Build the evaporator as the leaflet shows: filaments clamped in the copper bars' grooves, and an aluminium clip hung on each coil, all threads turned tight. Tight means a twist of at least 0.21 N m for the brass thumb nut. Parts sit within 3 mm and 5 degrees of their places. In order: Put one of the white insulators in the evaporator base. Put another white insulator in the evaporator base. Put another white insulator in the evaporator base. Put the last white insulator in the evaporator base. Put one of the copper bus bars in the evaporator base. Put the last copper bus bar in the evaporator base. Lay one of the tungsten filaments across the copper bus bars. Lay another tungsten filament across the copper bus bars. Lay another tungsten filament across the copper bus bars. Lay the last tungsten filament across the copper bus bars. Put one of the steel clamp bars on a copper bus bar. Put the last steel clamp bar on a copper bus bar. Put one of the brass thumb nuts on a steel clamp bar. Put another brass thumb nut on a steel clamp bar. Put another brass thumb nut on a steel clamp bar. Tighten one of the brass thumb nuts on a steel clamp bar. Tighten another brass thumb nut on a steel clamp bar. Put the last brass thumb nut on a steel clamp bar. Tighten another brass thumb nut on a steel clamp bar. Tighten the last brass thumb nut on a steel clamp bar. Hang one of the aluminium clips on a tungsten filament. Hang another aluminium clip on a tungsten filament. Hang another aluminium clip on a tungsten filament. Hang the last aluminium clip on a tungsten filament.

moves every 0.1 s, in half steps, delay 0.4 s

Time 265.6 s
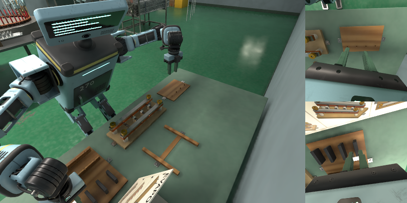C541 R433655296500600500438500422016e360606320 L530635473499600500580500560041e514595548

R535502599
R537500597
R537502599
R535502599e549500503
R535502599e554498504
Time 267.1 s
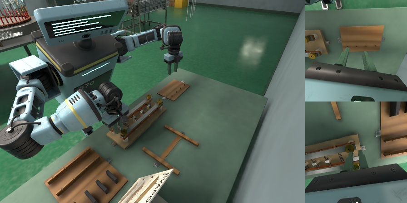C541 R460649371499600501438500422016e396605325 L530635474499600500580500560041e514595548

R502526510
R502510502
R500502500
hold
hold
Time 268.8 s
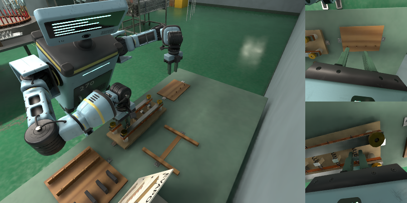C541 R464663386499600501438500422016e409612332 L530635474499600500580500560041e514595548

hold
hold
hold
R500500500500500500514
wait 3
R500490500
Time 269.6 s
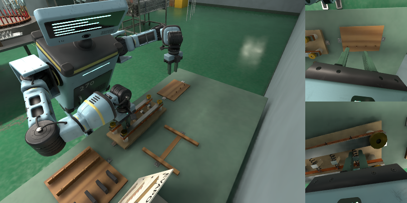C541 R463664386499600501438500422022e409613332 L530635474499600500580500560041e514595548

R500474500
R500452500
R502428500e504456497
R500412500500500500515
R500406500
R500420500500500500516e505440505
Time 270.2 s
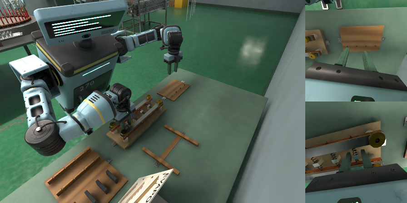C541 R463661386499600501438500422030e409611332 L530635474499600500580500560041e514595548

R500440500e501442504
R500460500e498460502
R500484500e500484502
R500494500e503492504
hold
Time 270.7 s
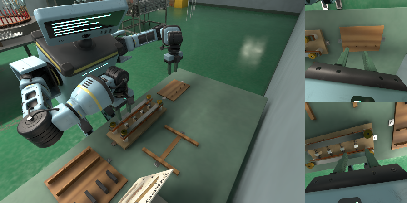C541 R464640386499600501438500422055e410598332 L530635474499600500580500560041e514595548

hold
R500502500
hold
hold
hold
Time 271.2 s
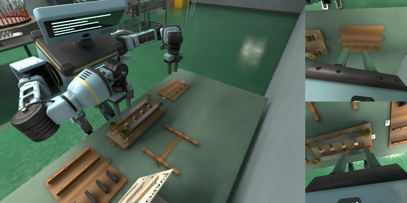C541 R464634386499600501438500422055e410592332 L530635474499600500580500560041e514595548

hold
hold
hold
hold
hold
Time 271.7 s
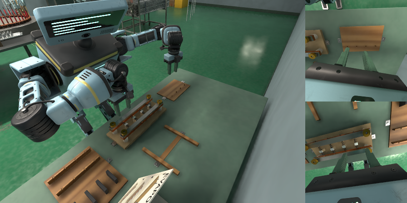C541 R464634386499600501438500422055e410593332 L530635474499600500580500560041e514595548

hold
hold
hold
hold
hold
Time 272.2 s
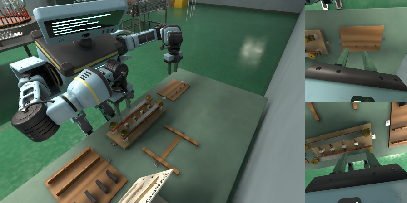C541 R464634386499600501438500422055e410593332 L530635474499600500580500560041e514595548

done
